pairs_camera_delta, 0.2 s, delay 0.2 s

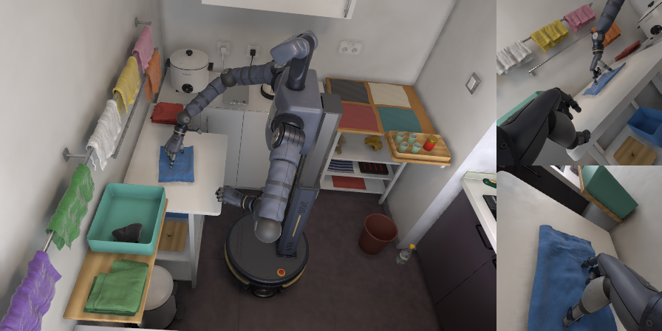R -368 -31 1848, -10 68 72, -41 63 -66, 70, tips 12 -11 123, 15 104 124, 6 44 74, -10 41 66, -21 39 60. L -126 151 1679, -62 30 72, 64 72 26, 24, tips 15 -20 125, 15 -74 125, 6 -43 74, -10 -40 66, -21 -39 59. Base. Camera 1370, 9 -68 -73

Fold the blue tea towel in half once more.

R: position x=+15 y=+6 z=+1 rotation rx=-1.4 ry=+8.1 rz=+8.6 grip=-3 thumb thumb_x=+3 thumb_y=+3 thumb_z=+1 index index_x=+0 index_y=+0 index_z=+1 middle middle_x=+0 middle_y=+0 middle_z=-1 ring ring_x=+0 ring_y=+0 ring_z=+0 little little_x=+0 little_y=+0 little_z=+0 | L: position x=+0 y=+0 z=+0 grip=+1 thumb thumb_x=+0 thumb_y=+0 thumb_z=+0 index index_x=+0 index_y=+0 index_z=+0 middle middle_x=+0 middle_y=+0 middle_z=+0 ring ring_x=+0 ring_y=+0 ring_z=+0 little little_x=+0 little_y=+0 little_z=-1
